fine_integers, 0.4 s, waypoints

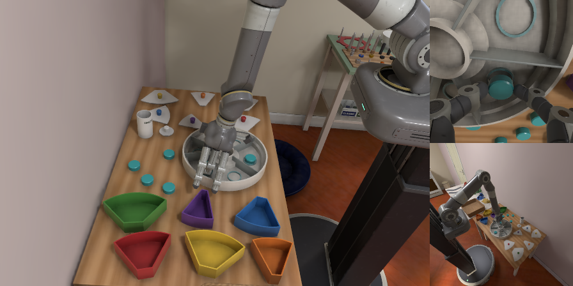R 550 38 47, 22 4 -97, -7 100 2, 36, tips 0 -32 176, 30 113 166, 0 28 178, -30 113 166. Camera 493 829 812, 4 -76 -65, -99 -13 9
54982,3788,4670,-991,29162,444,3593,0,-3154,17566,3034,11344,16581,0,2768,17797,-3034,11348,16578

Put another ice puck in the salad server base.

54972,3782,3922,-986,29155,443,3998,0,-3451,17566,3034,11338,16491,0,3016,17841,-3034,11342,16488
